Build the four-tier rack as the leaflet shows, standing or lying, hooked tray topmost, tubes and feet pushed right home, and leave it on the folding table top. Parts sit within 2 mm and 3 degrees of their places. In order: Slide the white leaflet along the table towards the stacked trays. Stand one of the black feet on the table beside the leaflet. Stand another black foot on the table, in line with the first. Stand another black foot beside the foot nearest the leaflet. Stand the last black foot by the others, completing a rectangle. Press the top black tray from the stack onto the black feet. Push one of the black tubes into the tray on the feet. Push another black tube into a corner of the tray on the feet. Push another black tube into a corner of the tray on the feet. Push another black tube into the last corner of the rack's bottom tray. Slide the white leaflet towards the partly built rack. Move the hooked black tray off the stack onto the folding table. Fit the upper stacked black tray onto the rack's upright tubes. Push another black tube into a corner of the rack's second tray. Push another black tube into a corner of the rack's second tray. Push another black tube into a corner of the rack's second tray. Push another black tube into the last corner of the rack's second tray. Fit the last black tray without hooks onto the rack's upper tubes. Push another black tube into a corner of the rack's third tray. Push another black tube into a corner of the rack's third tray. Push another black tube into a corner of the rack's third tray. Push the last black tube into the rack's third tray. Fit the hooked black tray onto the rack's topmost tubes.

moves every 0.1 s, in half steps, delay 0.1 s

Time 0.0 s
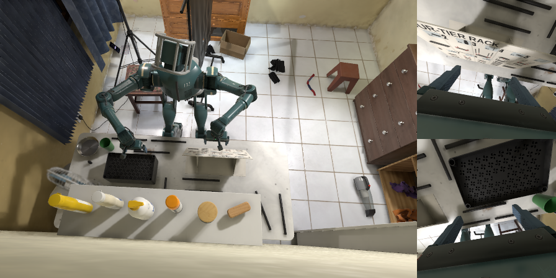C567 R394835371500600500400500505110e354793433 L516820379500600501400500505110e560777437

hold
L498500501
L492502501499498504500
L480502502501492510500
L467504502503488516500
L453504505503484522500e500500500
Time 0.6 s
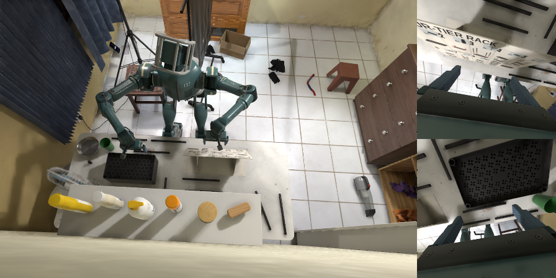C567 R394835371500600500400500505110e354793433 L514820379497600501400497502110e561778437

L439502507507478527500e498498501
L426496512511472532500e497500497
L416492513515466539500e501506496
L408484515521460544500e501506497
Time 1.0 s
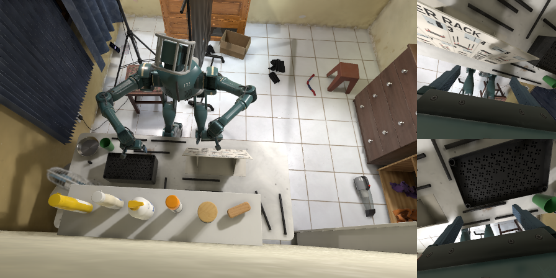C567 R394835372500600500400500505110e354793433 L501820381477597504404478485110e560778436

L403476517528454548500e501506497
L398464517536448551500e501506496
L399452514547446552500e501508496
L403440511558444555500e500508494
